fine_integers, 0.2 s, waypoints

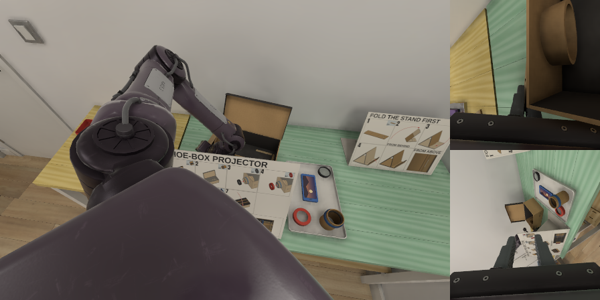R 507 -239 1053, 13 93 -34, -38 -27 -89, 32. L 302 514 794, -5 66 -75, 37 -68 -63, 3. Base. Head 54 54. Camera 98 59 1498, 34 48 -81, 81 -59 0
50660,-23903,105264,-18600,4619,1408,3197,30225,51407,79449,-23741,-4846,-1152,251,0,0,0,9435,9420

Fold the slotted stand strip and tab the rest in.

50664,-23912,105257,-18602,4625,1415,3197,30215,51371,79380,-23746,-4858,-1162,0,-2,-2,-1,9418,9413
